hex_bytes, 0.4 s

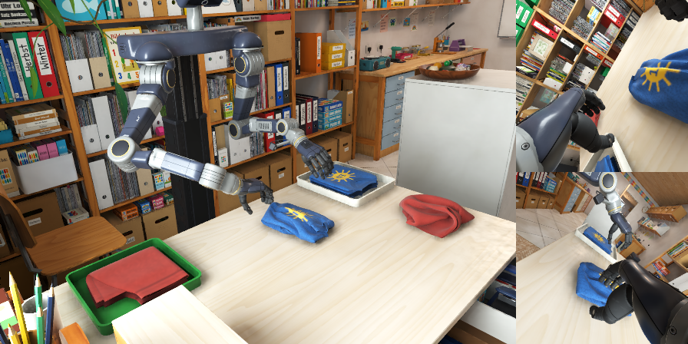R -34 616 1195, 24 95 19, 73 -31 61, 50, tips 15 14 125, 21 79 126, 4 79 125, -13 80 122, -28 81 109. L 201 584 1354, 42 88 -21, -29 35 89, 50, tips 15 -14 124, 21 -79 125, 4 -79 126, -13 -80 122, -28 -82 110. Base. Camera 717, -2 38 92, 100 5 0

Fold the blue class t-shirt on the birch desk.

800800800800800800796800800800800800800800800800800800800800800800B6A8C46BF74DB52956794800800800800800800800800800800800800800800800800800800
